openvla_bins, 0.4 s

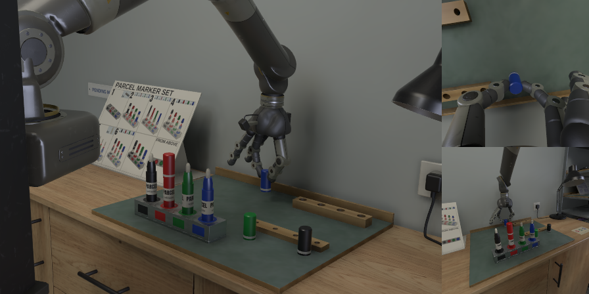R 119 64 1410, -5 96 28, -59 -25 77, 19, tips 0 -22 174, 30 110 168, 0 20 177, -30 110 168. Base. Camera 480, 2 -97 -23

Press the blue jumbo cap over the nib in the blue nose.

98 102 70 128 148 134 8 128 128 128 128 121 132 128 128 128 128 120 132 128 128 128
